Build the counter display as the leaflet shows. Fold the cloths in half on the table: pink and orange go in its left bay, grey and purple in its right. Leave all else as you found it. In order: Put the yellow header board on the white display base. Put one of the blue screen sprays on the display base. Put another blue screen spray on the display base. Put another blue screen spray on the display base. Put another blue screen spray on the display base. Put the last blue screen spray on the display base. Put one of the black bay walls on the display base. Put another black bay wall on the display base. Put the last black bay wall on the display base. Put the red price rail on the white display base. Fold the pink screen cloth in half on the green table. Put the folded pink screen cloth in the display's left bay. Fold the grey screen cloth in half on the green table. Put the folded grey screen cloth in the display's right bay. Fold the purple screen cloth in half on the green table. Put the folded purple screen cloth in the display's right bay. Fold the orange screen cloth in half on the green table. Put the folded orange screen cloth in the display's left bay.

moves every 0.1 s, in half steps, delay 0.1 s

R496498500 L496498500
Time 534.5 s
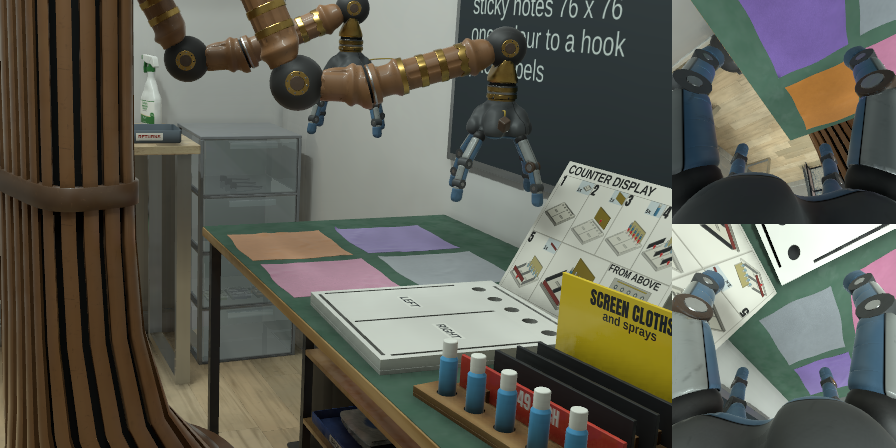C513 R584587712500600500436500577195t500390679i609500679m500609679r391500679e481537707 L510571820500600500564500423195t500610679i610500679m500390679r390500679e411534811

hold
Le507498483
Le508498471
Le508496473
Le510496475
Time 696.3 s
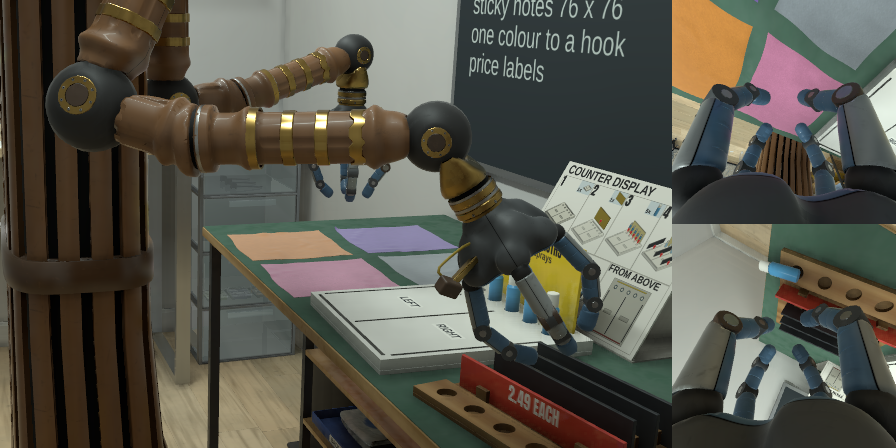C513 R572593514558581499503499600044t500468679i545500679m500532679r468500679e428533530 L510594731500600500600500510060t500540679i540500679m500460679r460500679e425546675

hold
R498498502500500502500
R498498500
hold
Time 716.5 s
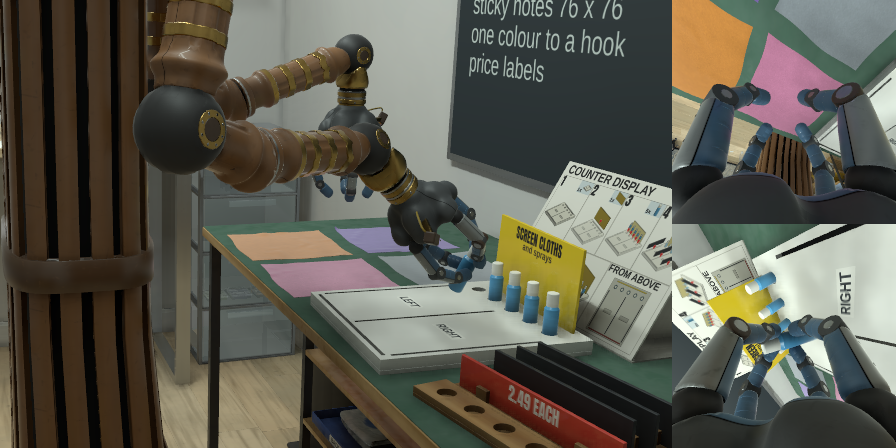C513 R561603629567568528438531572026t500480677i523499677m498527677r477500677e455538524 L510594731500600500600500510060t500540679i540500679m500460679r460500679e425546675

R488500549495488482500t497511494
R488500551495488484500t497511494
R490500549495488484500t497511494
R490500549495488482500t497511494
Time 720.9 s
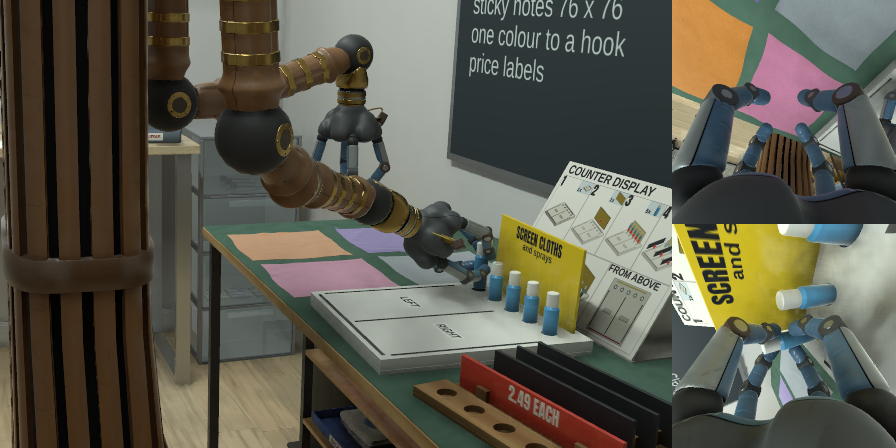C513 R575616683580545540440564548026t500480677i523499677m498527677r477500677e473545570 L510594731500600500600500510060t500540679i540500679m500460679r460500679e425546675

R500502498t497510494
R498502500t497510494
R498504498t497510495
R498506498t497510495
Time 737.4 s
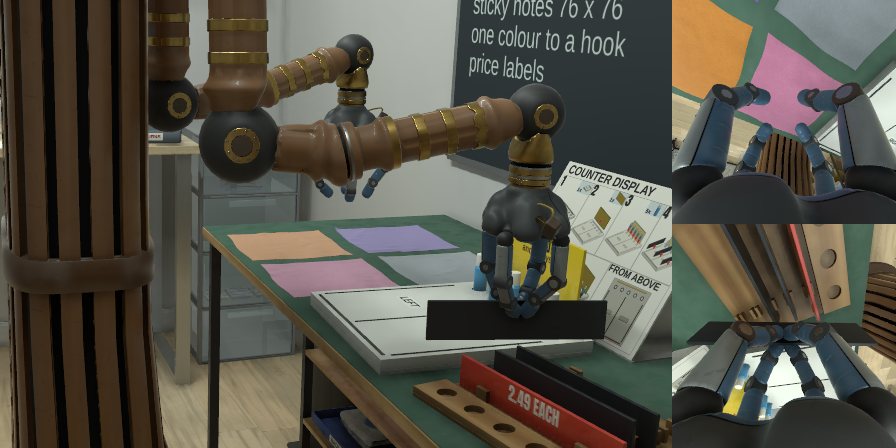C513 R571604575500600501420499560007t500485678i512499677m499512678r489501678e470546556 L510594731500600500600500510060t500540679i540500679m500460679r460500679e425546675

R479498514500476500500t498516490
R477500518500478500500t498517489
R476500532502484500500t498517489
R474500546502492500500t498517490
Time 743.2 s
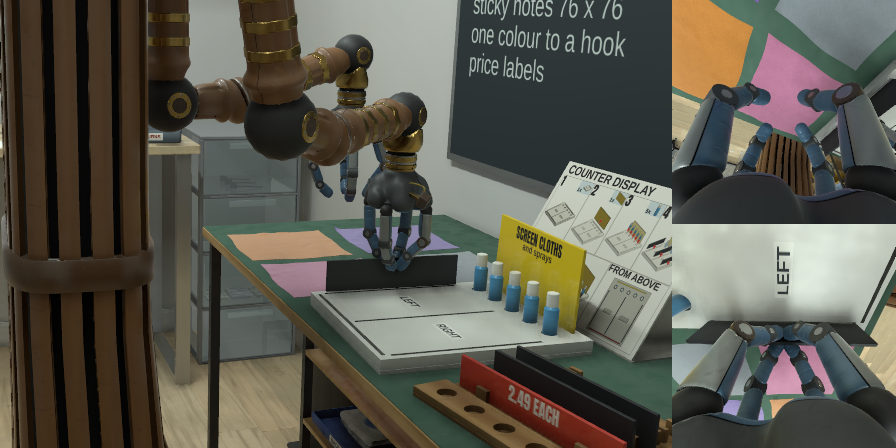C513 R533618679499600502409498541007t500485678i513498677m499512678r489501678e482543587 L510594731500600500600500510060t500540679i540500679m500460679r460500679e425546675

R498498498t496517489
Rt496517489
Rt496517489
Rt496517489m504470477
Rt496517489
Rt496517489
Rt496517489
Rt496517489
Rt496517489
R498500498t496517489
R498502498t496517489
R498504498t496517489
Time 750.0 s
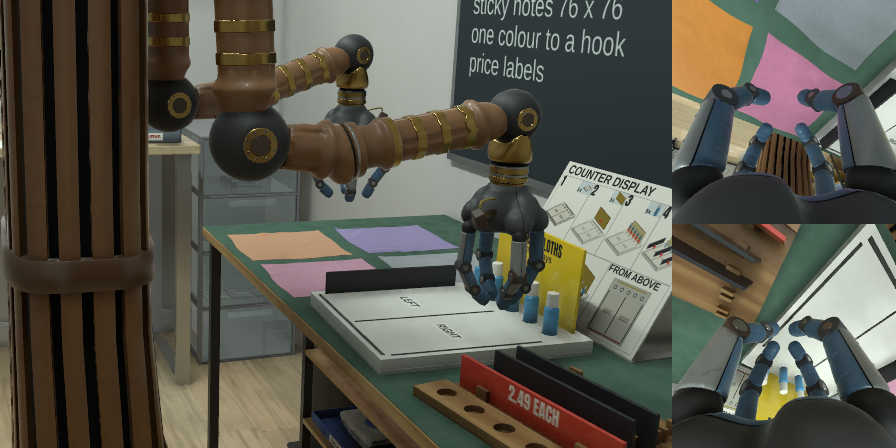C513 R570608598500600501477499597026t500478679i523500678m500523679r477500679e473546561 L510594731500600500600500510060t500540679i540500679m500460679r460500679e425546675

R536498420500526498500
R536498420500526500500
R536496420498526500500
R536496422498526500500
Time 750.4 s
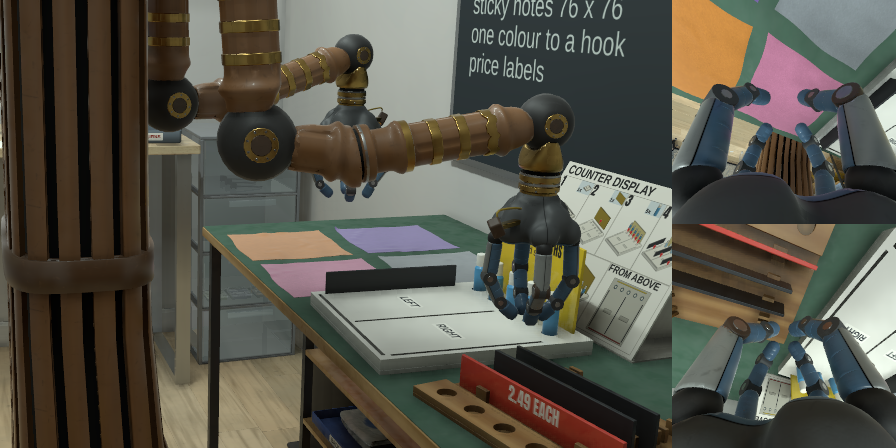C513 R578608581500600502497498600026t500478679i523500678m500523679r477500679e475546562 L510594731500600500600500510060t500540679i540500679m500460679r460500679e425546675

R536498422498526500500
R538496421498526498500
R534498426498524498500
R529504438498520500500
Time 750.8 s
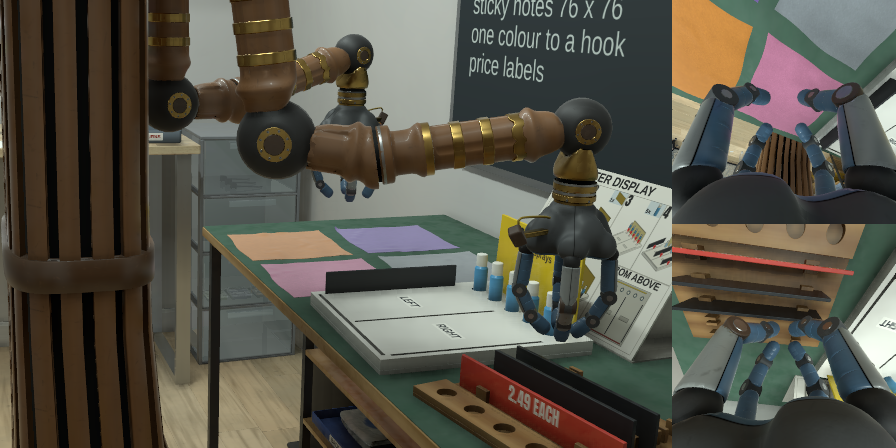C513 R587608563500600501517499598025t500478679i523500678m500523679r477500679e482545564 L510594731500600500600500510060t500540679i540500679m500460679r460500679e425546675

R522512451498512500500
R515520465498506498500
R508524475
R505520484
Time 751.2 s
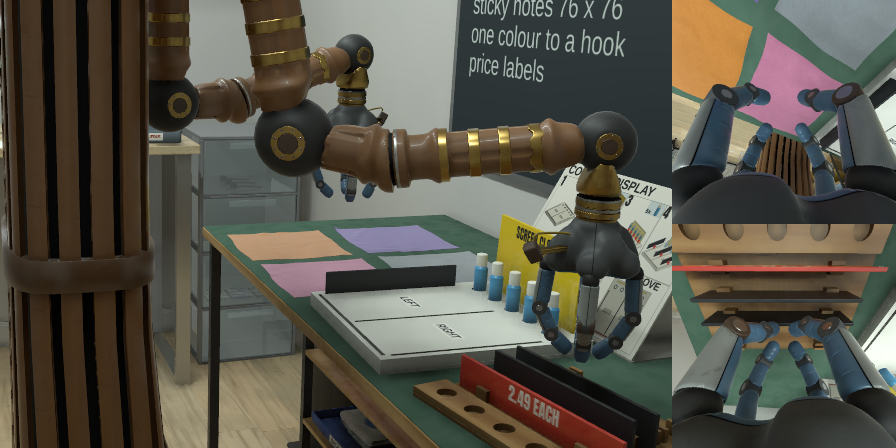C513 R591612553500600501526499597025t500478679i523500678m500523679r477500679e487544565 L510594731500600500600500510060t500540679i540500679m500460679r460500679e425546675

R503510490
R500504496
R498500500
hold
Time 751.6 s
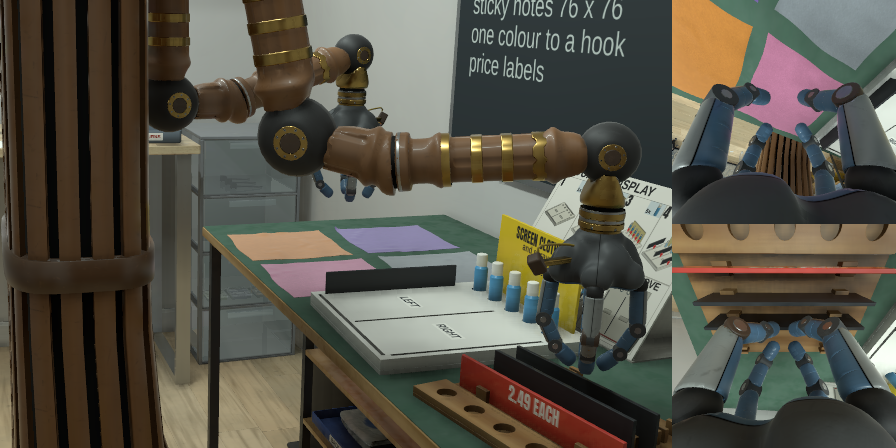C513 R592614551500600501526499597025t500478679i523500678m500523679r477500679e488544566 L510594731500600500600500510060t500540679i540500679m500460679r460500679e425546675

hold
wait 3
R498498502
hold
hold
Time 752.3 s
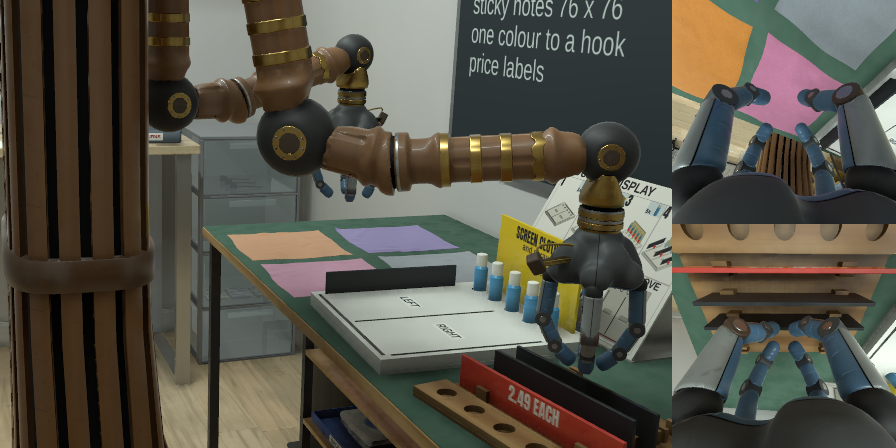C513 R592614551500600500526499597025t500478679i523500678m500523679r477500679e488544565 L510594731500600500600500510060t500540679i540500679m500460679r460500679e425546675

hold
R498504500
R498510500
R498518500
R498524502
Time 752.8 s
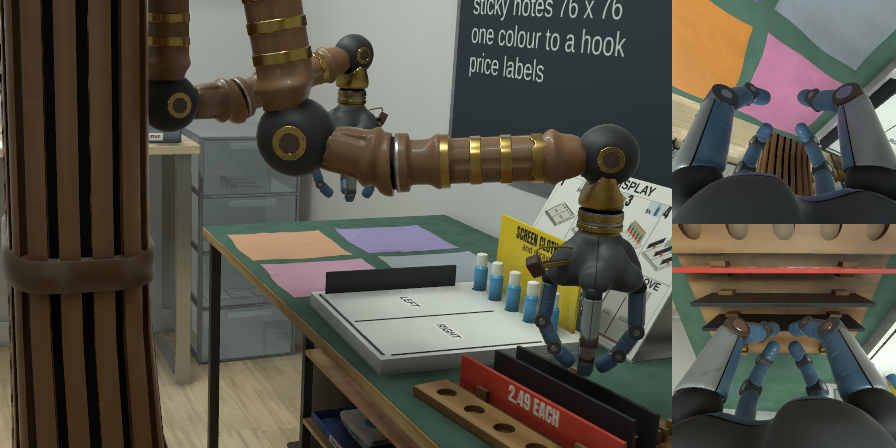C513 R592615551500600500525499597025t500478679i523500678m500523679r477500679e488544565 L510594731500600500600500510060t500540679i540500679m500460679r460500679e425546675

R498526502
R498522500
R496518500
R498514500
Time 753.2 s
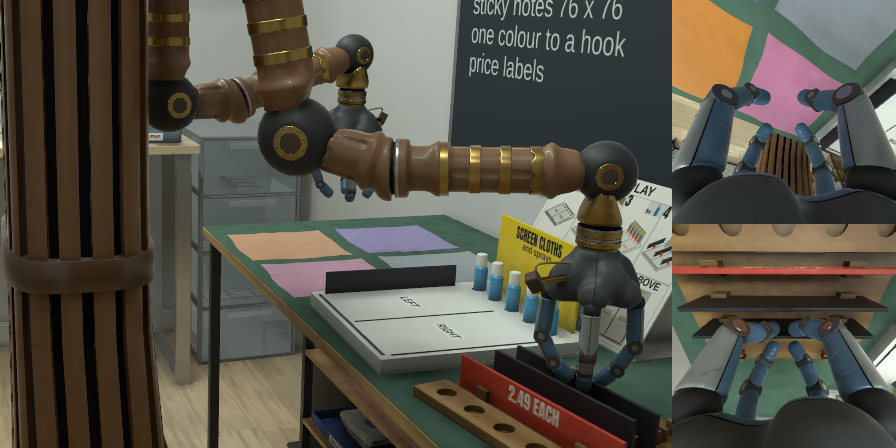C513 R592621552500600500525499597025t500478679i523500678m500523679r477500679e488544566 L510594731500600500600500510060t500540679i540500679m500460679r460500679e425546675

hold
hold
hold
Rt500505500i496500501m500495500r505500500
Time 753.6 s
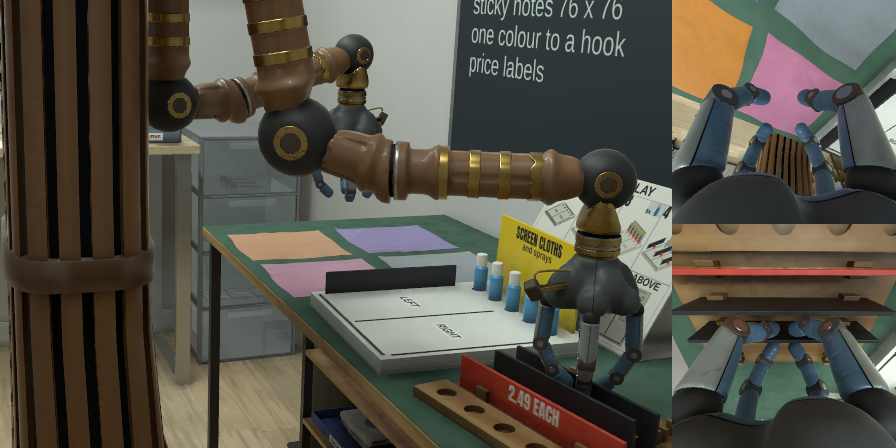C513 R592623552500600500525499597025t500478679i523500678m500523679r477500679e488544565 L510594731500600500600500510060t500540679i540500679m500460679r460500679e425546675

hold
Rt500505500i495500500m500495500r505500500
Rt500500499i494500500m500494500r505500500
Ri494500500m500495500r505500500
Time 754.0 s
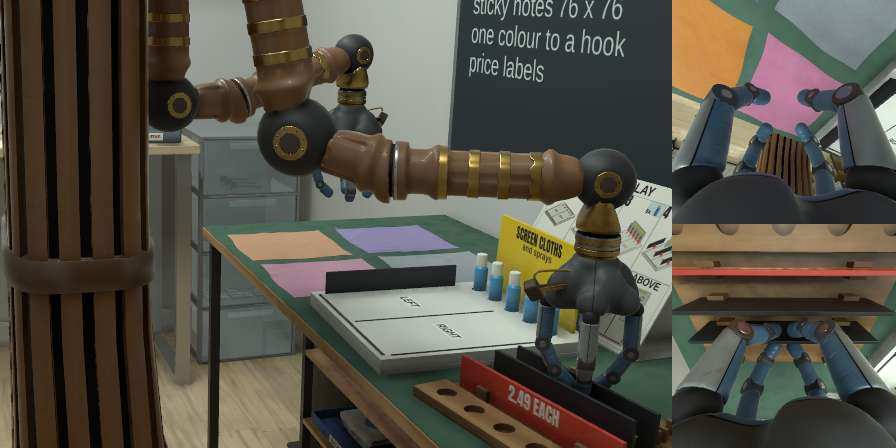C513 R592623551500600500526500597017t500482680i519500679m500518679r482500679e488544565 L510594731500600500600500510060t500540679i540500679m500460679r460500679e425546675

Ri499500500m500494500r506500500
Rm500494499r506500499
R498500500t500503498i491501495m500494496r506500496
R496500498t500511495i480501489m500485490r515500490
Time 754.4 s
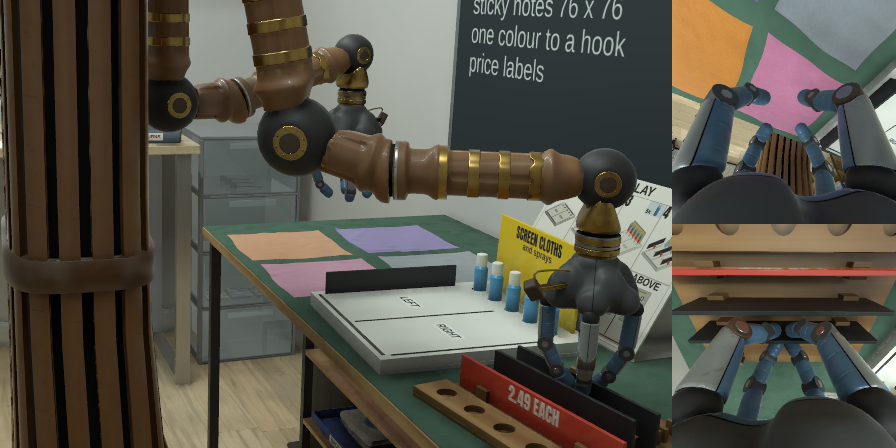C513 R592623552500600500525499597013t500480679i518499680m500514680r486500680e488544565 L510594731500600500600500510060t500540679i540500679m500460679r460500679e425546675

Rt500514493i475501486m500481487r519500487
Ri478502487
R496496500i481503489m502481488r519499488
Rt500510494
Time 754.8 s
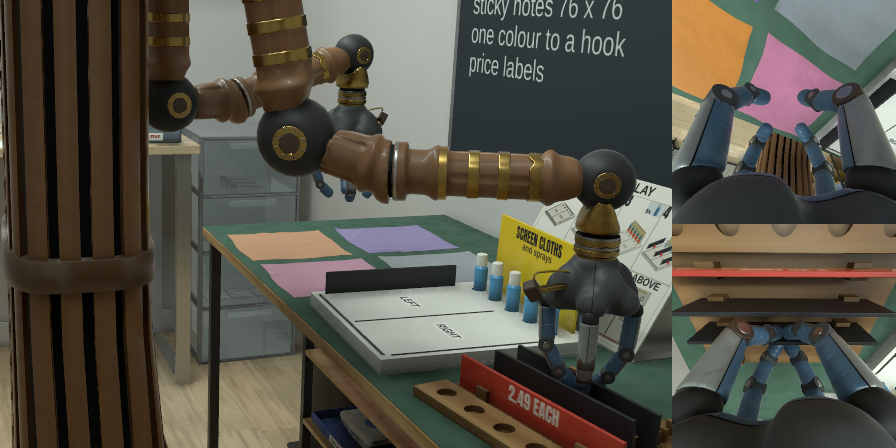C513 R592623551500600500525499597008t500484677i513498678m499512678r488501678e488544565 L510594731500600500600500510060t500540679i540500679m500460679r460500679e425546675

R498498500i481504489
hold
hold
R498494500
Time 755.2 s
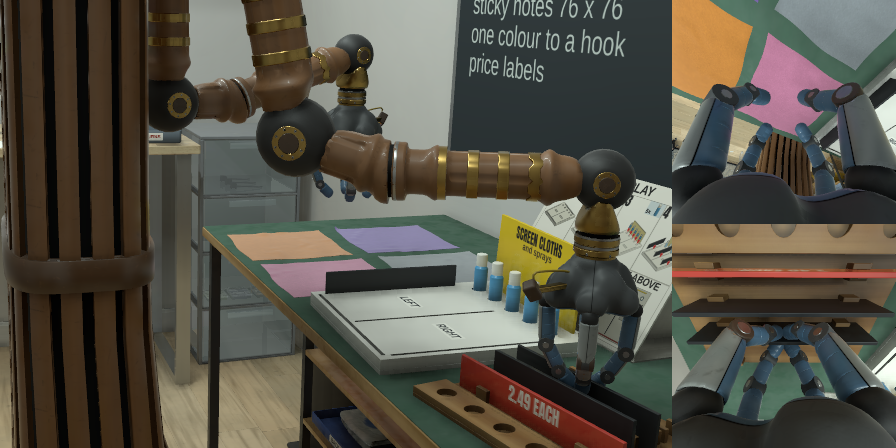C513 R591623551500600500526499597008t500484677i513498678m499512678r488501678e488544565 L510594731500600500600500510060t500540679i540500679m500460679r460500679e425546675

R498492500i481505489r519498488
R498486500
R498480500
R498472500
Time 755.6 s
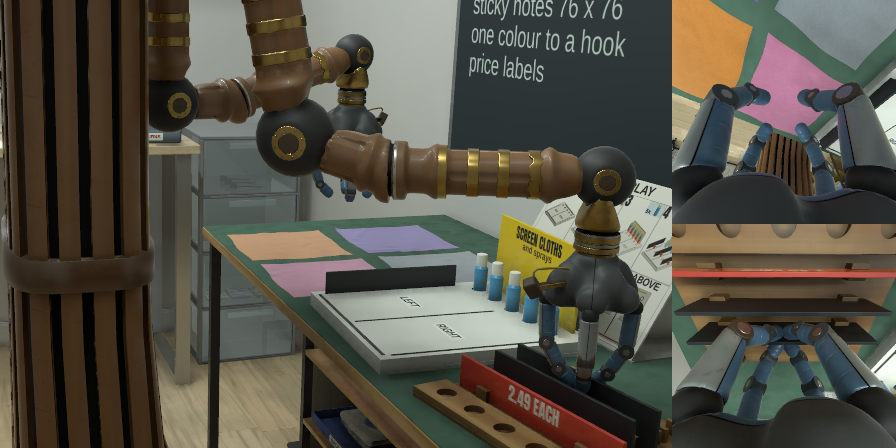C513 R591622551500600500526499597008t500484677i513498678m499512678r488501678e488544565 L510594731500600500600500510060t500540679i540500679m500460679r460500679e425546675

R498464500t499512492i479506486m502479486r522498485
R498456500t499514491i476507484m502476484r525498483
R498450502t499516490i474507482m502474482r527498481
R496448504500496500500t499515491
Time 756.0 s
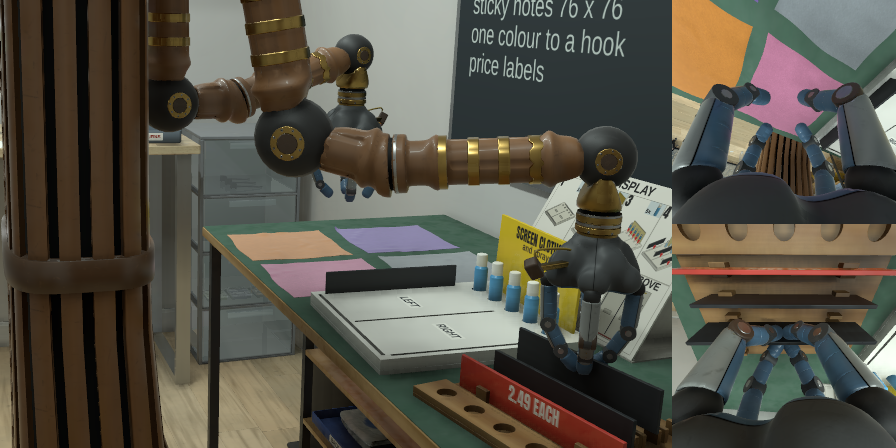C513 R591614551501600500525499597007t500485677i513498678m499512678r488501678e487544565 L510594731500600500600500510060t500540679i540500679m500460679r460500679e425546675

R494452506500492502500t499515491m503474482r527497481
R489468509500486502500t499515491
R487484513500480500500
R483494515500478500500
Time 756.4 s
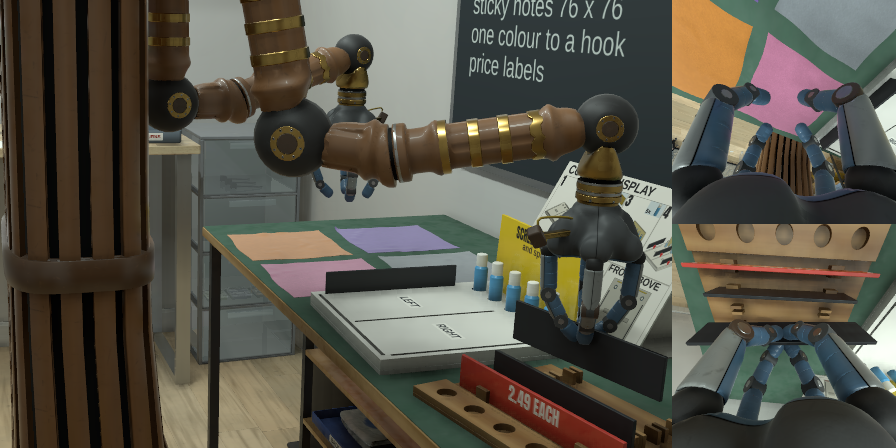C513 R590605553500600500519500598007t500485677i513498678m499512678r488501678e487544565 L510594731500600500600500510060t500540679i540500679m500460679r460500679e425546675

R481498517500476500500
R483498517500476500500t499515490i474508482
R483498515500476500500
R483500515502476500500t499515490i474509482
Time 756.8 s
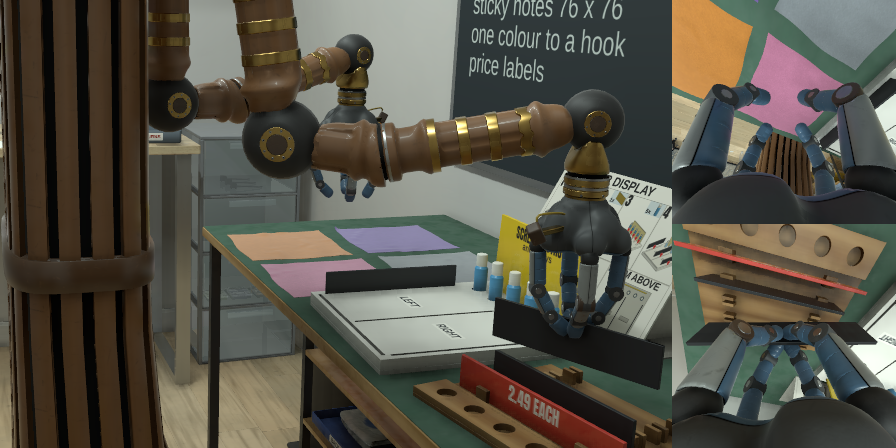C513 R587604556501600500501500600007t500485677i513498678m499512678r488501678e483545564 L510594731500600500600500510060t500540679i540500679m500460679r460500679e425546675

R483498517502476500500t499515491r526496482
R483498517500476500500t499514491
R481498517500476502500t499514491
R481498517500476502500t499515491i474509482m503473481
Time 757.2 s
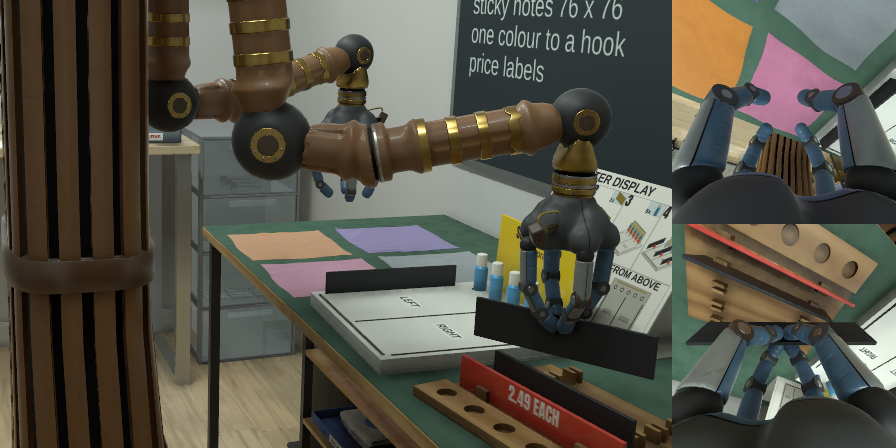C513 R584604560501600500483500598007t500485676i513498678m499512678r488501678e480545562 L510594731500600500600500510060t500540679i540500679m500460679r460500679e425546675

R483498517500476500500t499515491
R483498515502476500500t499515491i474510482
R483498515502476500500t498515491
R483498517500476500500t498515491m504474482
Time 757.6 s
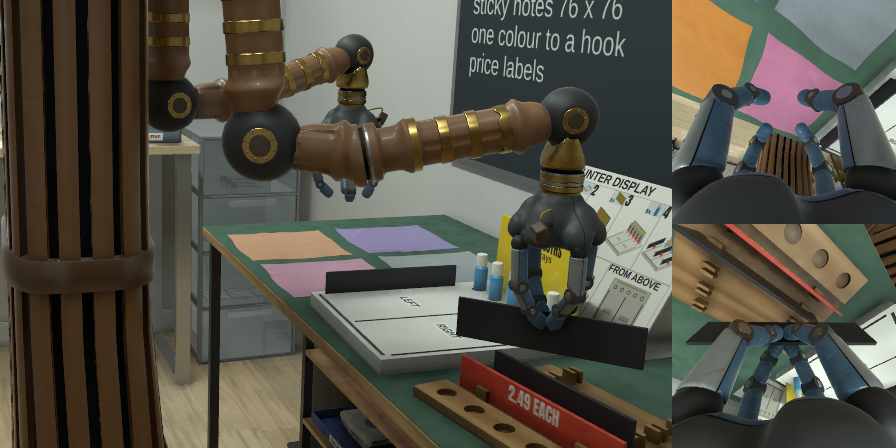C513 R580604564500600501464499593007t500485677i513498678m499512678r488501678e477546561 L510594731500600500600500510060t500540679i540500679m500460679r460500679e425546675

R483498517500476500500t498515491
R483498517500474500500t498515491i474510482
R483498517500474500500t498514491i474511482
R483498517502476500500t498514491
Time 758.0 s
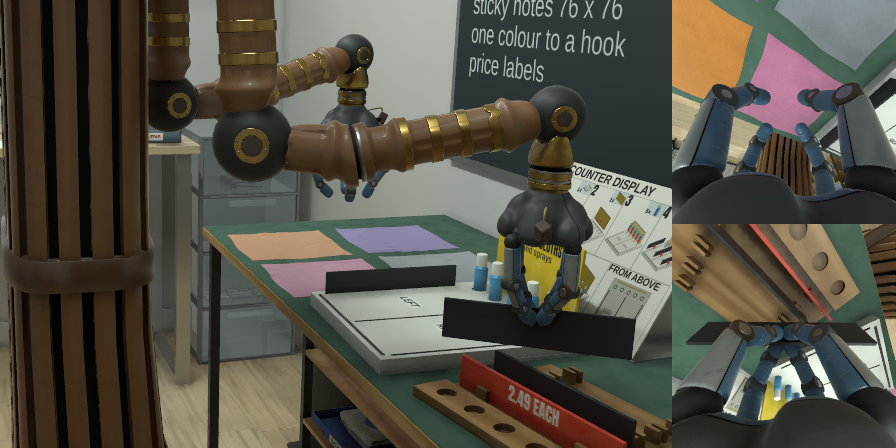C513 R577604567500600500447499585007t500485677i513499678m499512678r488501678e473546560 L510594731500600500600500510060t500540679i540500679m500460679r460500679e425546675

R483498515502476500500t498514491e489500485
R483498515500476500500t498514491
R483498517500476500500t498514491
R481500515500476500500t498514491
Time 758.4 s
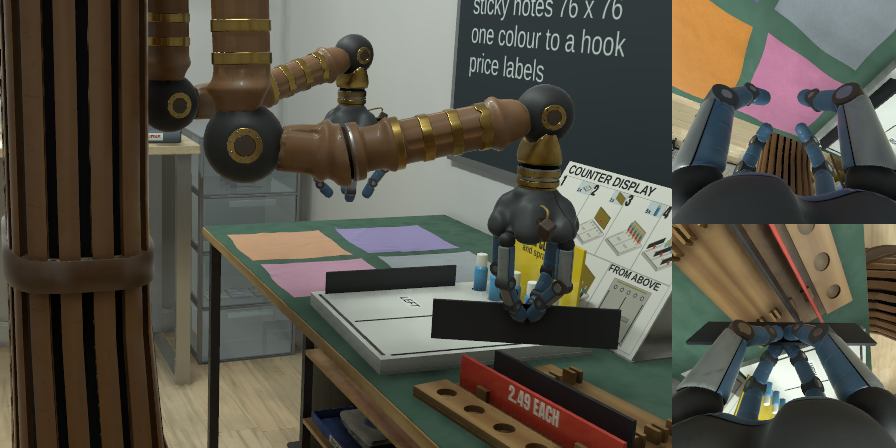C513 R573604571499600501432499573007t500485677i513499678m499512678r488501678e471546557 L510594731500600500600500510060t500540679i540500679m500460679r460500679e425546675

R483498517502476500500t498514491r526495482
R483498517502476500500t498514491
R483498517500476500500t498514491i474512483
R483498517500476500500t498514491
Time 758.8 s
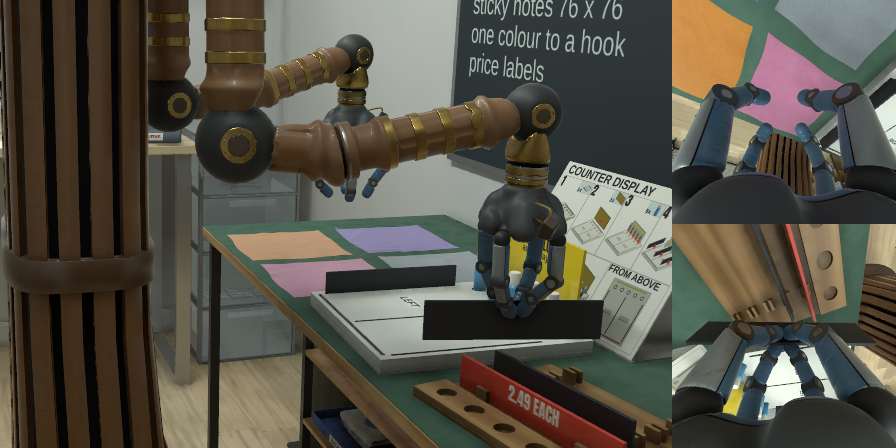C513 R570604575499600501419499559007t500485677i513499678m499512678r488501678e468546555 L510594731500600500600500510060t500540679i540500679m500460679r460500679e425546675

R482498521500478500500t498514491
R480500531500484500500t498514491i475512482m505474482
R477502544500490500500t498514491
R476502556502494500500t498514491
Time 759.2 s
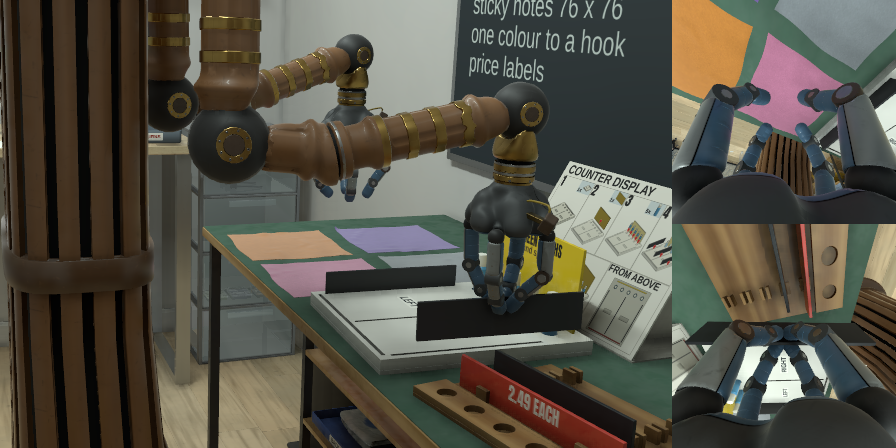C513 R566604580499600501411499545007t500485677i513499678m499512678r488501678e466545554 L510594731500600500600500510060t500540679i540500679m500460679r460500679e425546675

R475502562t497514491i475513482
R475502564t497514491
R473502566500500500500t497514491
R475502564t497514491r527494481
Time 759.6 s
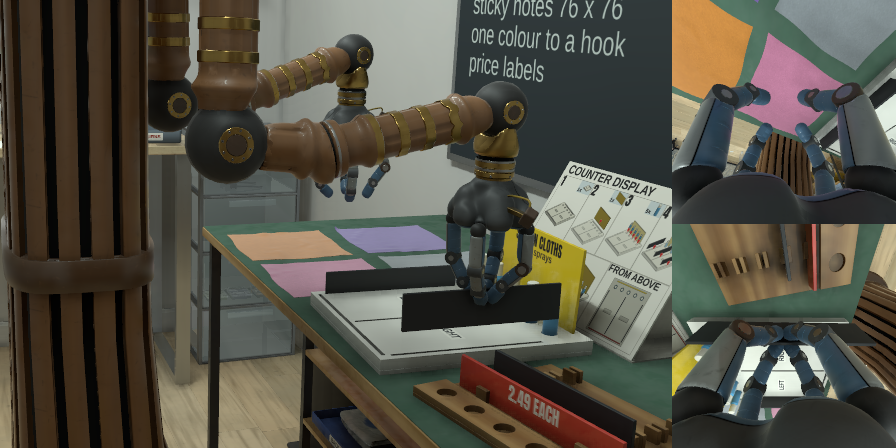C513 R561605594499600501410499543007t500485677i512499678m499512678r488501678e466545554 L510594731500600500600500510060t500540679i540500679m500460679r460500679e425546675

R475502564t497514491
R475502566t497514491
R473502566t497514491
R475502564t497514491i475514482
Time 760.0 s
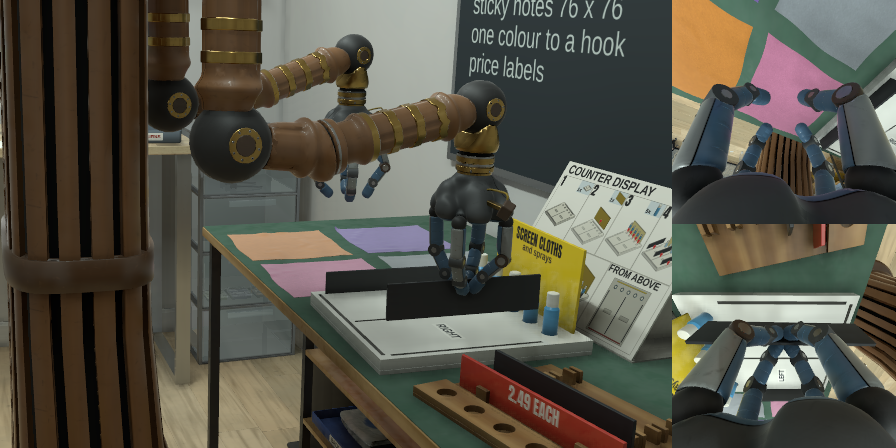C513 R556606609499600501410499543007t500485677i512499678m498512678r488501678e467546556 L510594731500600500600500510060t500540679i540500679m500460679r460500679e425546675

R475502564t497514491
R475502566t497514491m506473481
R475502564t497514491
R475502564t497514491
